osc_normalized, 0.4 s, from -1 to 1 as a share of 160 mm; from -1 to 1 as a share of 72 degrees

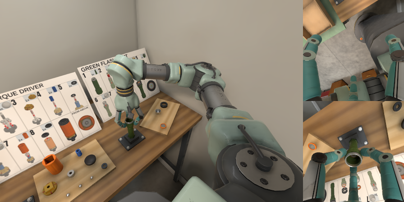R 452 -286 127, 0 0 -100, 84 54 0, 36, tips 0 -26 147, 23 13 147, -23 13 146. L 248 192 366, 0 0 -100, 0 -100 0, 142, tips 0 82 147, 71 -41 147, -71 -41 147. Base. Head -44 39. Camera 87 -60 576, 56 -54 -63, -70 -72 0

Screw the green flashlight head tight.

[0.000, 0.003, -0.001, -0.002, -0.002, 0.272, 0.37, 0.000, -0.032, 0.005, 0.035, 0.020, 0.005, -0.034, 0.021, 0.005, 0.000, 0.000, 0.000, 0.000, 0.000, 0.000, -1.00, 0.000, 0.000, 0.000, 0.000, 0.000, 0.000, 0.000, 0.000, 0.000, 0.000, 0.000, 0.000, 0.000, 0.000]
